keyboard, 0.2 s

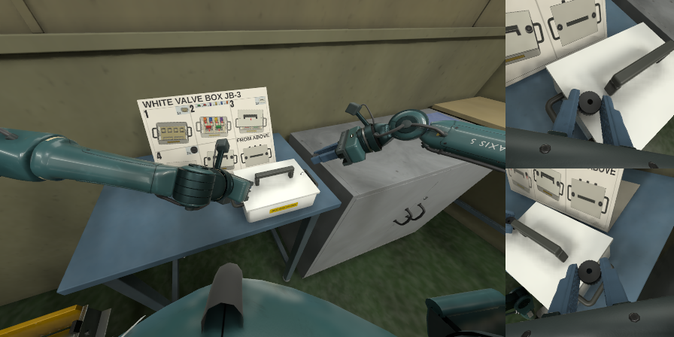R 195 307 404, -65 67 36, 48 0 88, 26. L -27 352 338, 35 66 66, 88 0 -47, 27. Base. Head -7 41. Camera 445, 0 66 75, 100 0 0

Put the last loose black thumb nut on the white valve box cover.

R> d5 f2 s21 x10 L> x10
